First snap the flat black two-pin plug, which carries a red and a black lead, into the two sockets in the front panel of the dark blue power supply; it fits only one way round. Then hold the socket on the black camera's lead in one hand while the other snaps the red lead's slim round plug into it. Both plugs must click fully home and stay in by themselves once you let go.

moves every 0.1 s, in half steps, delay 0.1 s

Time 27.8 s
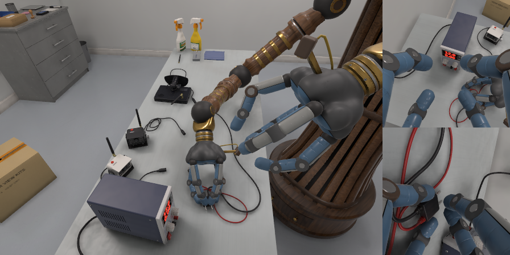C543 R506655338502556417430441459025t500465678i509498683m498509683r465503679e553632487 L524573318422562491448444565059t500540679i539500679m500461679r461500679e647607312

Rt500512496i479502484m502479484r518497493
R502500501t500515493i475504480m504475480r523497489
R500494500t500514494i478507485m507478485
R500490500i480508488m508480488
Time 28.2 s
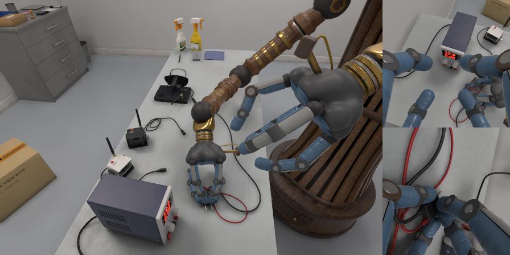C543 R506655338502556417430442459013t500468677i501491676m492501676r471507677e553632487 L524573318422562491448444565059t500540679i539500679m500461679r461500679e647607312

R502486501t500511496i484509492m508484492r515493494
R504484502t500508496i487509493m508487493r511493495
R502480501i486510493m509487493r512493495
R502480501t500509496m508486493
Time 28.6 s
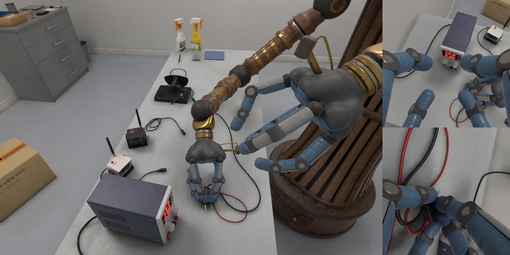C543 R506653338502556417430442459013t500468678i501490678m492501678r471507677e553631487 L524573318422562491448444565059t500540679i539500679m500461679r461500679e647607312

R502482501
R502486501
R502490501
hold
